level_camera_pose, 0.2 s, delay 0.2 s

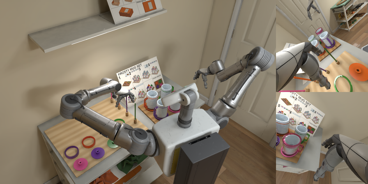R 470 1050 1361, 0 100 0, -42 0 91, 104, tips 9 -10 133, 25 112 135, 7 113 135, -11 113 131. L -83 1109 1192, 1 100 1, -87 1 -50, 104, tips 9 10 133, 25 -113 135, 7 -112 135, -11 -44 71. Base. Camera 1320, 0 64 76, 100 -1 0
R618762590500600500458500591104t500500500i500500500m500500500r500500500 L479777548501600501413501450104t500500500i500500500m500500500r500500500 B500500500

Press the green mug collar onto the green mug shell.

R618763590 L469798544501600500413501450104i500499500
